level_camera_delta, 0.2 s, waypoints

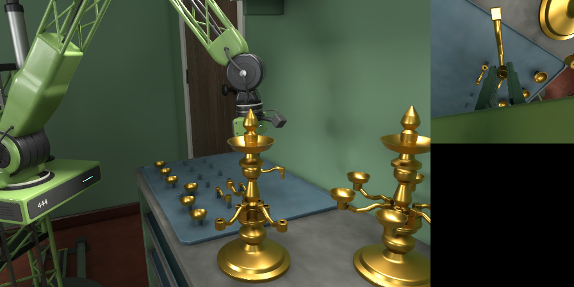R 87 282 799, 5 100 -3, -43 -1 -90, 17. Base. Camera 1170, -1 25 97, 100 5 0

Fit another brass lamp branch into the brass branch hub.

R511491478501541501490 B500500500
